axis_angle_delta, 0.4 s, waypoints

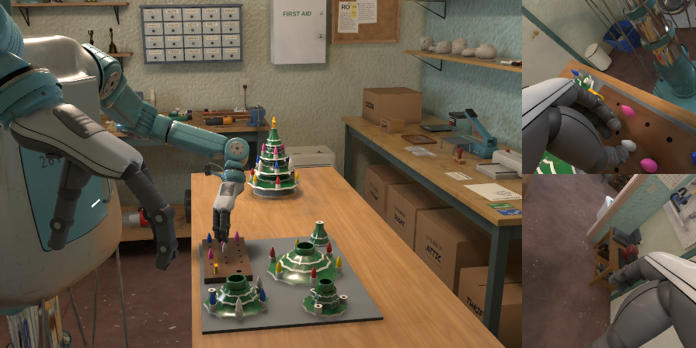R 429 -371 413, 0 0 -100, 100 0 0, 96, tips 15 -12 123, 21 106 124, 4 106 125. L 227 465 70, 0 0 -100, -10 99 0, 20, tips 15 -29 124, 24 -64 125, 6 -65 125. Base. Camera 707 -797 619, -28 92 -28, 96 28 -2

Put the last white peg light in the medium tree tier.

right position: 0.0 0.0 0.0
left position: 0.0 0.0 -2.6; rotation: 0.49 0.68 0.54 0.2; gripper: 2.0; thumb: 0.0 -0.1 0.0; index: 0.0 0.1 0.0; middle: 0.0 0.1 0.0
base: 0.0 0.0 0.0
